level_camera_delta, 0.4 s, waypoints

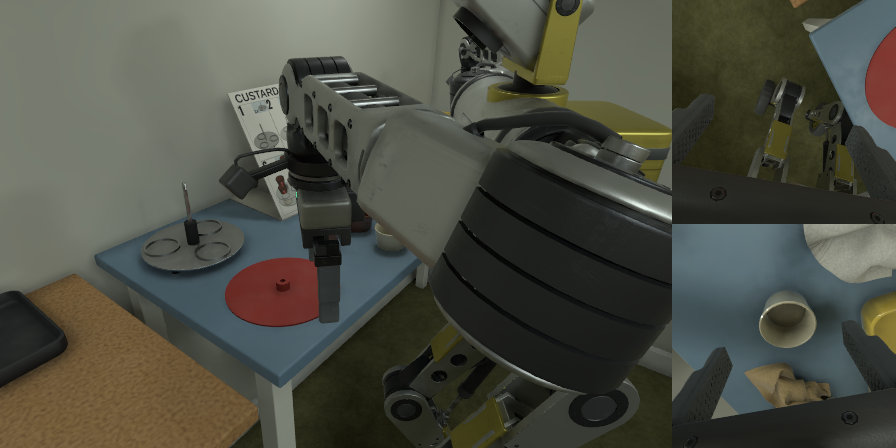R 422 346 1389, 16 98 15, -71 0 70, 92. L -17 292 426, 0 100 0, -14 0 99, 110. Base. Camera 463, 0 46 89, 100 0 0

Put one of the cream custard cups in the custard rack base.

R524504524502507498500 L500500500
